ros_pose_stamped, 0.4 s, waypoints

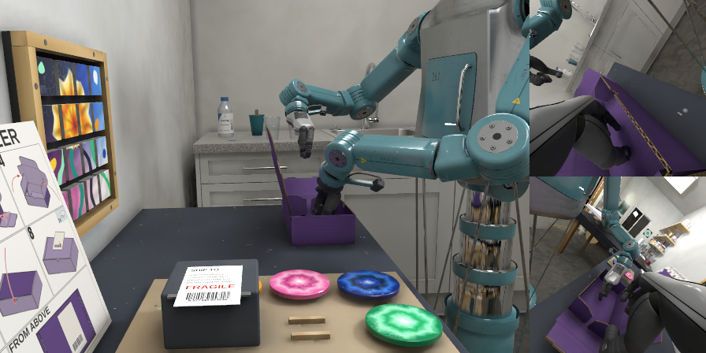R 411 -178 147, 1 19 -98, 11 98 19, 29, tips 16 16 107, 16 78 107, 6 44 74. L 426 -4 17, 29 -6 -96, 15 99 -1, 16, tips 13 -27 123, 14 -74 125, 6 -43 72. Base. Camera 690 958 322, -14 -97 -18, -99 15 -2
right_pose: {position: {x: 0.4112, y: -0.1782, z: 0.1468}, orientation: {x: 0.055, y: 0.994, z: 0.094, w: 0.001}}
right_gripper: {position: 0.0293}
right_thumb: {thumb_x: 0.0156, thumb_y: 0.0165, thumb_z: 0.1067}
right_index: {index_x: 0.0159, index_y: 0.0778, index_z: 0.1073}
right_middle: {middle_x: 0.0060, middle_y: 0.0437, middle_z: 0.0744}
left_pose: {position: {x: 0.4257, y: -0.0037, z: 0.0165}, orientation: {x: 0.076, y: 0.986, z: -0.017, w: 0.147}}
left_gripper: {position: 0.0165}
left_thumb: {thumb_x: 0.0128, thumb_y: -0.0270, thumb_z: 0.1231}
left_index: {index_x: 0.0139, index_y: -0.0740, index_z: 0.1247}
left_middle: {middle_x: 0.0064, middle_y: -0.0429, middle_z: 0.0723}
base: {forward: 0.0000, left: 0.0000, turn_left: 0.000}

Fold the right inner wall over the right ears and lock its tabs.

right_pose: {position: {x: 0.4032, y: -0.2744, z: 0.1216}, orientation: {x: 0.057, y: 0.995, z: 0.078, w: 0.001}}
right_gripper: {position: 0.0281}
right_thumb: {thumb_x: 0.0155, thumb_y: 0.0163, thumb_z: 0.1065}
right_index: {index_x: 0.0158, index_y: 0.0779, index_z: 0.1073}
right_middle: {middle_x: 0.0066, middle_y: 0.0431, middle_z: 0.0746}
left_pose: {position: {x: 0.4246, y: 0.0019, z: 0.0037}, orientation: {x: 0.079, y: 0.987, z: -0.009, w: 0.141}}
left_gripper: {position: 0.0234}
left_thumb: {thumb_x: 0.0149, thumb_y: -0.0196, thumb_z: 0.1247}
left_index: {index_x: 0.0149, index_y: -0.0728, index_z: 0.1257}
left_middle: {middle_x: 0.0063, middle_y: -0.0431, middle_z: 0.0726}
base: {forward: 0.0001, left: -0.0005, turn_left: 0.000}
